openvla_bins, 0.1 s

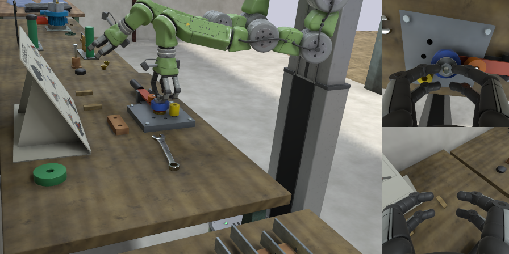R -357 -280 1517, -76 50 41, 24 -37 90, 39, tips 19 -27 130, 18 28 130, -18 27 130, -18 -28 130. L -91 -97 1387, -6 92 40, -51 -37 78, 16, tips 18 17 131, 18 -16 131, -18 -16 131, -18 16 131. Base. Camera 1424, 7 -92 -39

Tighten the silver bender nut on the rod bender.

128 128 128 128 128 128 78 128 128 128 128 128 128 128 128 128 128 128 128 128 128 128 128 132 130 23 128 132 127 128 129 128 128 129 128 128 127 128 128 128 128
